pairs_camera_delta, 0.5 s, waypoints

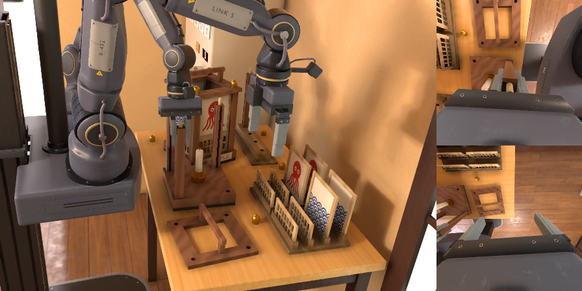R 97 -17 933, -7 89 44, 32 44 -84, 110. L -103 -12 1222, -1 97 26, -96 6 -26, 24. Base. Camera 756, 6 -89 -44

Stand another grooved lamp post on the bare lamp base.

R: position x=+0 y=+0 z=+0 rotation rx=-0.1 ry=+0.0 rz=-0.1 | L: position x=+0 y=+1 z=+1 rotation rx=-0.1 ry=-0.1 rz=+0.2 grip=+20 | base forward=+0 left=+0 turn_left=+0.0
